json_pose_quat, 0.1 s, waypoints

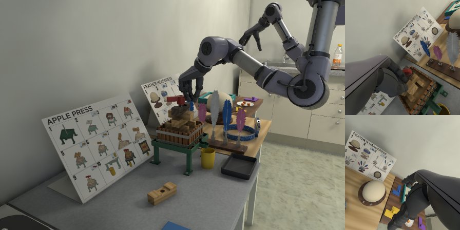R 458 -308 1209, 0 0 -100, 100 0 0, 96, tips 15 -12 123, 26 105 124, 5 106 125, -16 106 122, -40 102 103. L 421 313 1059, 0 -1 -100, -98 18 0, 4, tips 15 -37 124, 21 -56 125, 5 -56 125, -11 -40 66, -27 -38 60. Base. Camera -114 1117 1314, 59 -74 -32, -79 -62 -1
{"right": {"position": [0.458, -0.308, 1.209], "rotation": [0.000, 0.707, 0.707, 0.000], "gripper": 0.096, "thumb": [0.015, -0.012, 0.123], "index": [0.026, 0.105, 0.124], "middle": [0.005, 0.106, 0.125], "ring": [-0.016, 0.106, 0.122], "little": [-0.040, 0.102, 0.103]}, "left": {"position": [0.421, 0.313, 1.059], "rotation": [0.001, 0.641, -0.767, 0.003], "gripper": 0.004, "thumb": [0.015, -0.037, 0.124], "index": [0.021, -0.056, 0.125], "middle": [0.005, -0.056, 0.125], "ring": [-0.011, -0.040, 0.066], "little": [-0.027, -0.038, 0.060]}, "base": [0.000, 0.000, 0.000]}

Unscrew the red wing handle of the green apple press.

{"left": {"position": [0.429, 0.296, 1.062], "rotation": [-0.001, 0.643, -0.766, 0.000], "gripper": 0.008, "thumb": [0.015, -0.034, 0.124], "index": [0.021, -0.060, 0.125], "middle": [0.005, -0.060, 0.125], "ring": [-0.011, -0.041, 0.066]}, "base": [0.000, 0.000, 0.001]}
